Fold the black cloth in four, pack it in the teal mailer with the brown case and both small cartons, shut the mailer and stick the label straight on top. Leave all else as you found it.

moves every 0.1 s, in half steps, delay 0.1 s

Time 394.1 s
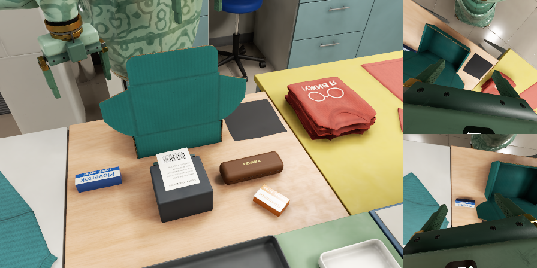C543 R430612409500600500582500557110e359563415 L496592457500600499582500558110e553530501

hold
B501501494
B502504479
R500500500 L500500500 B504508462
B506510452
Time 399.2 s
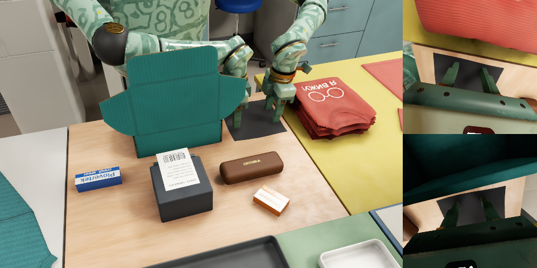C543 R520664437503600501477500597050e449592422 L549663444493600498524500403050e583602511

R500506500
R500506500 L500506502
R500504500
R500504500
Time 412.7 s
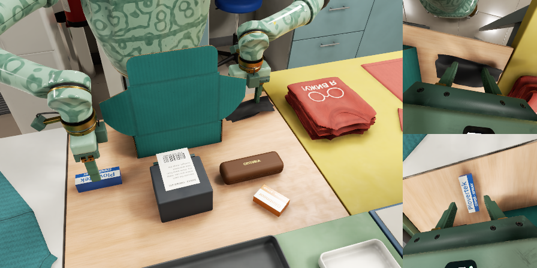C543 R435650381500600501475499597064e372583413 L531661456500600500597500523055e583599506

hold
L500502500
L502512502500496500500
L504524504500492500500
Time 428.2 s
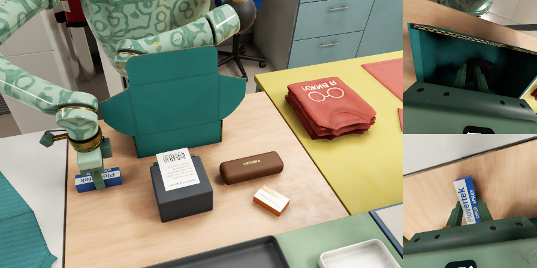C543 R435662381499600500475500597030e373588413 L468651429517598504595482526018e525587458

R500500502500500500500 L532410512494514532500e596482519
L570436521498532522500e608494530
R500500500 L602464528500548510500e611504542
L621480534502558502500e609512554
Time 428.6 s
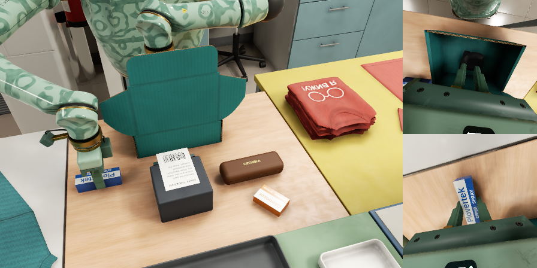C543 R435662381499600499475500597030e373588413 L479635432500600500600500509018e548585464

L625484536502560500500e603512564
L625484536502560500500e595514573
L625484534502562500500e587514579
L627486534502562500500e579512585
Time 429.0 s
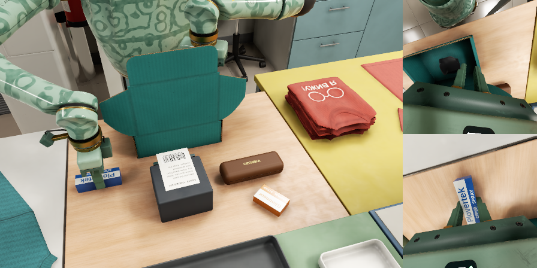C543 R435662381500600499475500597030e373588413 L505631439499600499594501466018e569589480

L627486534502560500500e569512587
L621486534502558498500e559510585
L608486532502554498500e547508579
L580490523502540500500
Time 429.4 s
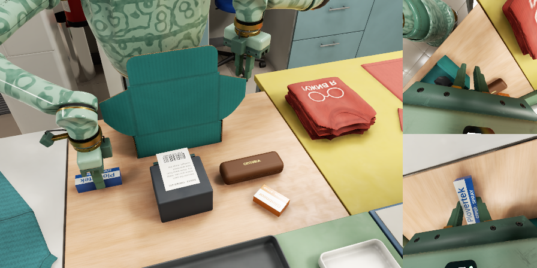C543 R435662381499600499475500597030e373588413 L531628446499600499571500429018e582591499

L550494515502524500500
L524498508500512498500
L510498502500504498500
L502500500
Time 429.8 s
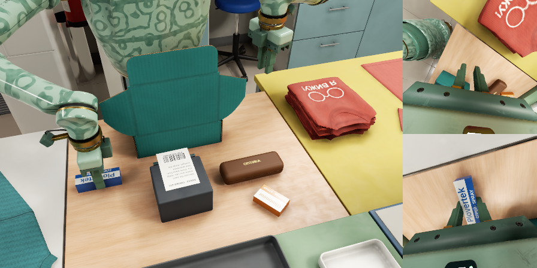C543 R435662381499600499475500597030e373588413 L541627449500600500558500419018e584592504

hold
hold
hold
R500482500
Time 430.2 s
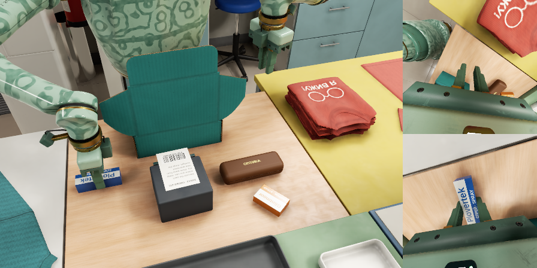C543 R435662381499600499475500597030e374588413 L541627449500600500558500419018e584592504

R500456500
R500420502 L500498502
R498394502
R490388500
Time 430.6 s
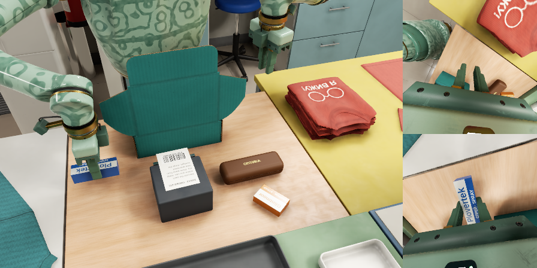C543 R435647381500600499475501597030e371581413 L541627449500600500558500419018e584591504

R478400496
R450436493
R426472499502498500500
R429492537
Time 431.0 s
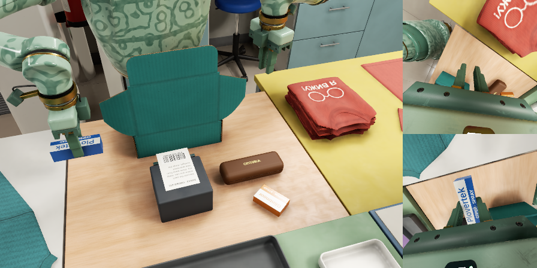C543 R425633380500600499475501597030e363575417 L541627449500600500558500419018e584591504

R449498581
R474498610500500502500
R498500620
R540502609
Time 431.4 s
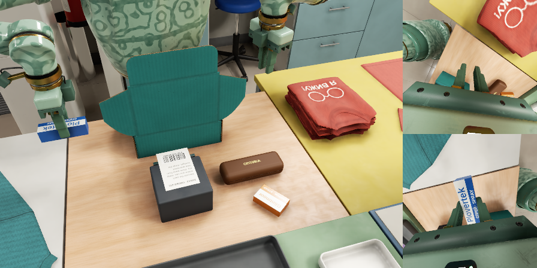C543 R419632401500600498474502597030e351575426 L541627449500600500558500419018e584591504

R577502593e547490459
R603500576
R615498564
R617500560
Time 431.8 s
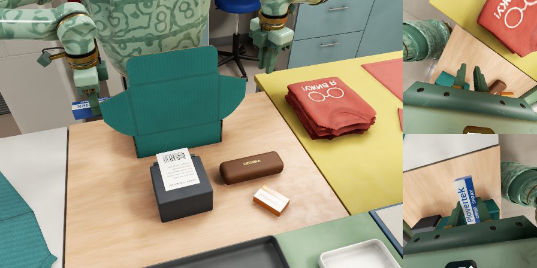C543 R438633418499600499474500597030e367573415 L541627449500600500558500419018e584591504

R619500560
R619498560
R617500558500498498500
R605508552
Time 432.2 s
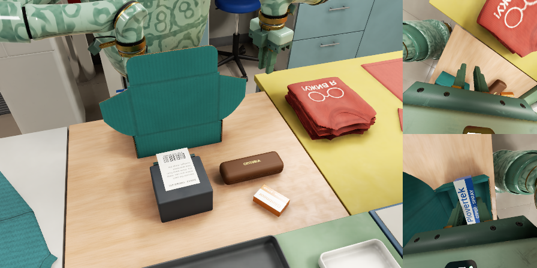C543 R463633430499600499474500597030e396570406 L541627449500600500558500419018e584591504

R587518545
R554530529
R524536514
R506524504
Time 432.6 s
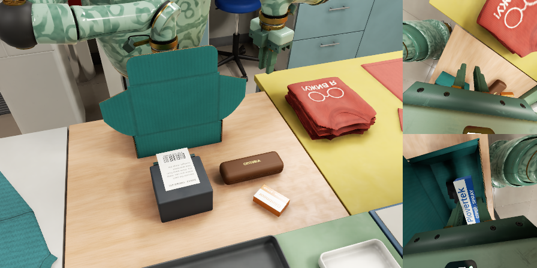C543 R475639436499600500474500596030e411573405 L541627449500600500558500419018e584591504

hold
hold
hold
hold
R500514500
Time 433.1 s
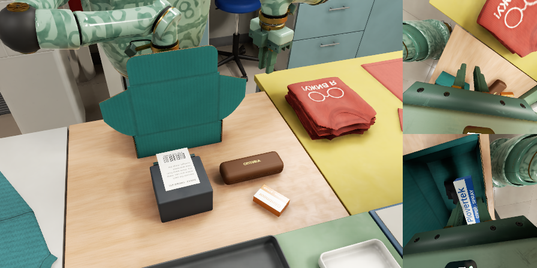C543 R475640436500600500474500596030e411574405 L541627449500600500558500419018e584591504

R502534500
R502558500
R504572498
R502568498
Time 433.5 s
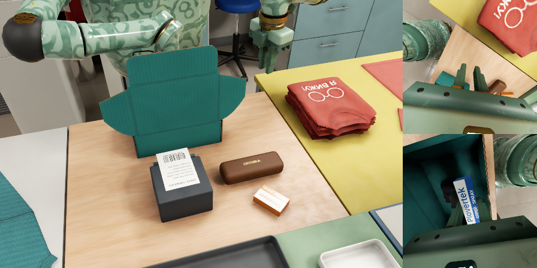C543 R476651436499600500474500596030e412583406 L541627449500600500558500419018e584591504

R500554500
R500538500
R500528502500500500510
R500516502
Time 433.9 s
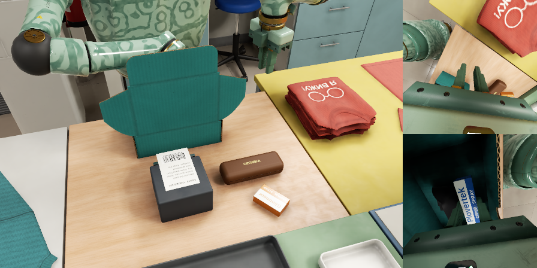C543 R476661436499600500474500596040e413589407 L541627449500600500558500419018e584591504

R500504500
hold
hold
hold
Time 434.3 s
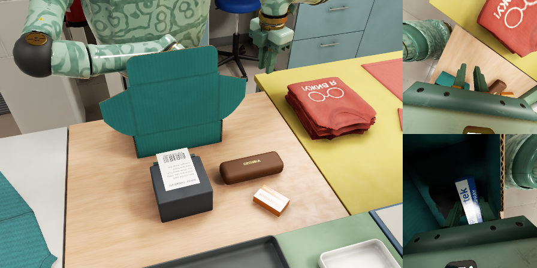C543 R476661435499600500474500596040e413590407 L541627449500600500558500419018e584591504

hold
hold
hold
R498498500
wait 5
R500482502e496496498
R500458502
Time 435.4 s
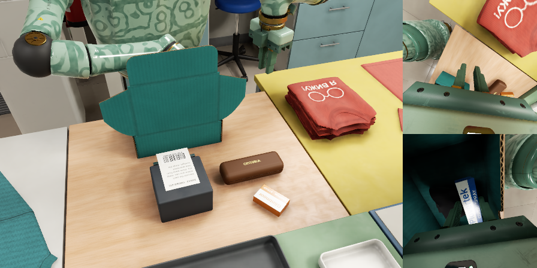C543 R476661435499600500474500596040e412589407 L541627449500600500558500419018e584591504

R500426502
R494402500500500498500
R474402492500498494500
R450414485500496488500
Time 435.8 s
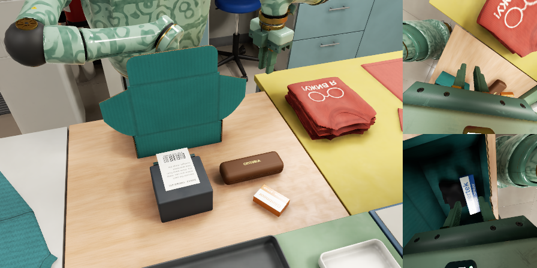C543 R475644435501600499473501596040e408577405 L541627449500600500558500419018e584591504

R422436473498494482500
R401454465498492478540
R391462464498492476540
R391462466498492476540
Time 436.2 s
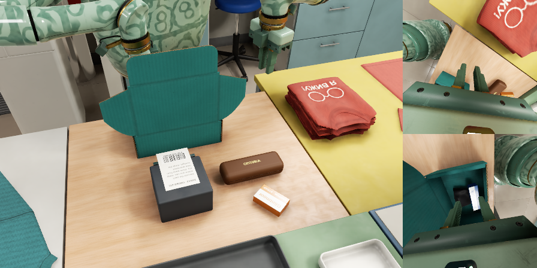C543 R461632430514599498470506595049e385574407 L541627449500600500558500419018e584592504

R391462466498490474500
R393462464498490474500
R399462454498490472500
R413464439498490470500
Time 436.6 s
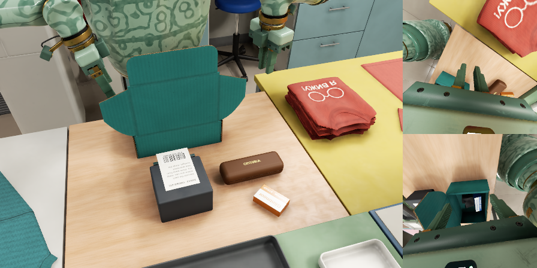C543 R435623421535593498465515592089e342575437 L541627449500600500558500419018e584592504

R449472415497490466500
R488482394495488464500 L500500500
R518488382495488466500
R534492383495488466500
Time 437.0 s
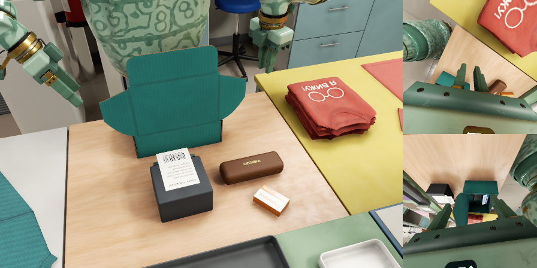C543 R426618405556583500463525590089e336574445 L541627449500600500558500419018e584592504

R540492399495486456500
R541490419493484450500
R527492456493488460500
R516494488496492474500
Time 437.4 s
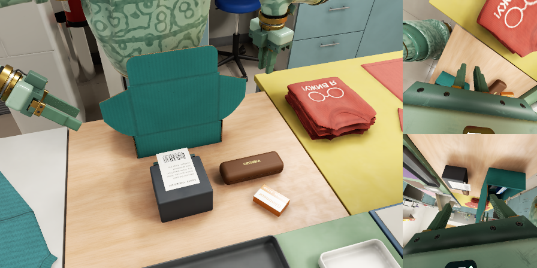C543 R434615381580559506464540584089e344578433 L541627449500600500558500419018e584591504

R510494504498494482500
R508496506498496484500
R508498506498496484500
R508496506500494482500e502530502
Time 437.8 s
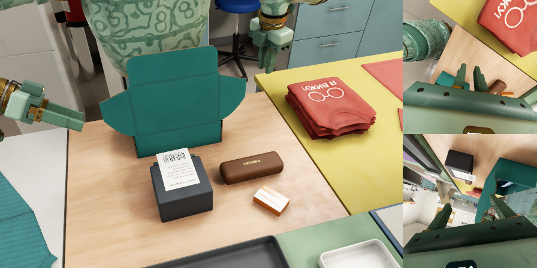C543 R436615381587549508466546582089e345580433 L541627449500600500558500419018e584591504

R506496506500494482500e504552504
R504498506500494484500e504558508
R504494506498494482500e506558510
R506494510498494476500e510568512
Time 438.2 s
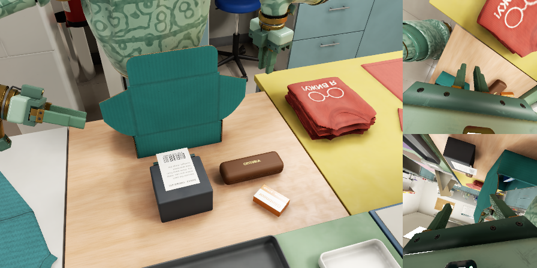C543 R438614382592537512469552580089e346591434 L541627449500600500558500419018e584591504

R504494512498494476500e514572516
R500496508500496484500e510548512
hold
hold
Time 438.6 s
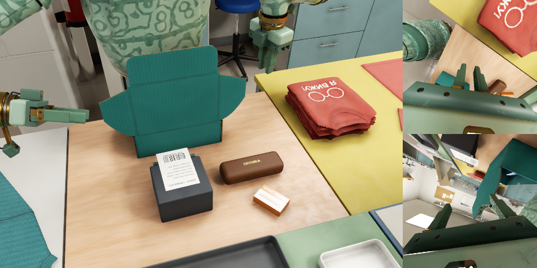C543 R438613384596524515473556578089e347601437 L541627449500600500558500419018e584592504

hold
hold
R504498502 L502498504 B500500498
R508500502500498500500 L504500508500498500500 B501500496
R512500502 L506500512 B501500494
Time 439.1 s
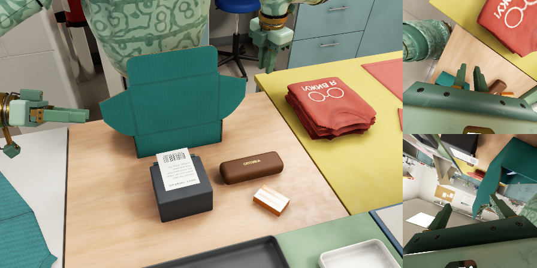C543 R439613384596524515473556578089e348602437 L541627449500600500558500419018e584591504

R516500500498496500500 L508500514500496500500 B501500492
R520498502498494500500 L510498518500496500500 B501500489
R524498504500494500500 L512498520500494500500 B502500487
R528498504500494500500 L514500524500494500500 B502500485
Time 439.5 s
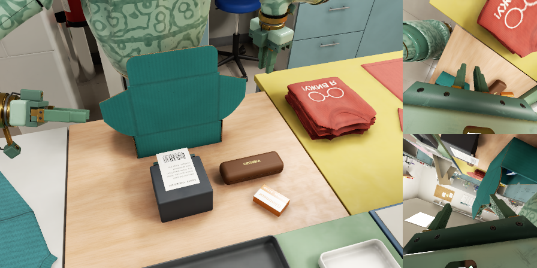C543 R439613384596524516473557578089e348604437 L541627449500600500558500418018e586591503

R534500501500494500500 L516500526500494500500 B502500483
R536498503500494500500 L518498530500492500500 B503500481
R538498503500492500500 L518498532502492500500 B503500480
R540500503500492500500 L521500534502492500500 B503500479
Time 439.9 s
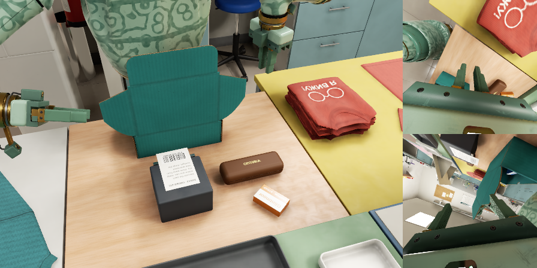C543 R439613384596524515473557578089e350607437 L541627449500600500558500419018e588590502

R542498503500492500500 L521500536500490500500 B503500478
R542498503500490500500 L523498536500490500500 B503500477
R544498503500490500500 L523498536500490500500 B503500476
R544500503500492502500 L523500538500490500500 B503500476
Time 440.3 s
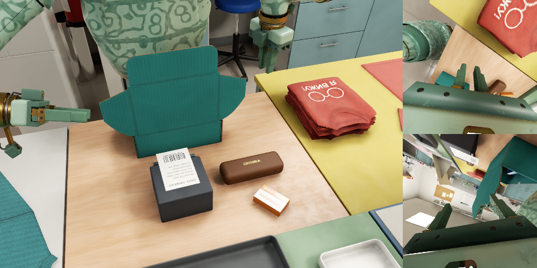C543 R439613384596524516473557578089e351610438 L541627449500600500558500419018e590588501

R544498503500492500500 L523500538500490500500 B503500477
R544498505500490500500 L523498538502492500500 B503500477
R544500503498490500500 L521498536502492500500 B503499477
R542500503498492500500 L521500534500490500500 B503499478
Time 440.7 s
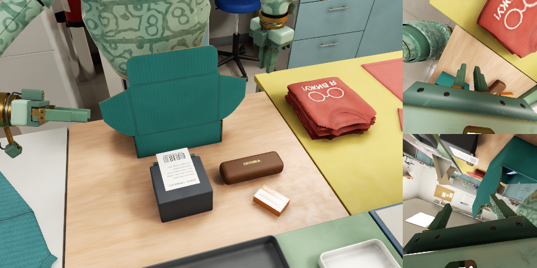C543 R439613384596524516472556578089e353612438 L541627449500600500558500419018e591585500

R538498503500492500500 L518500532500492500500 B503500479
R536498503500492500500e524496480 L518498532500492500500 B503500480
R534498503500494500500 L518498528500492500500 B503500482
R530498502500494500500 L516500526502494500500 B502500484
